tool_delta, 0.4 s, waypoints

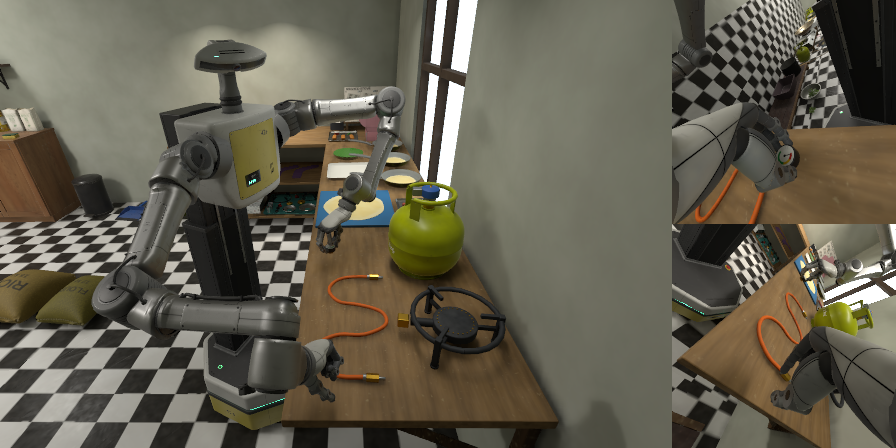R -28 642 457, 40 91 -4, 11 0 99, 17, tips 15 27 134, 16 74 136, 7 47 80, -11 44 71. L -38 655 1016, 0 100 -3, 81 2 59, 29, tips 15 -28 134, 27 -72 136, 6 -74 135, -11 -45 63. Base. Camera 732, -1 49 87, 100 3 0

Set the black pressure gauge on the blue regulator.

R500500500500500500499t500500500i499500500m500500500r500500500 L403481445510482466486t501484496i497509497m500510497r500498497 B500500500
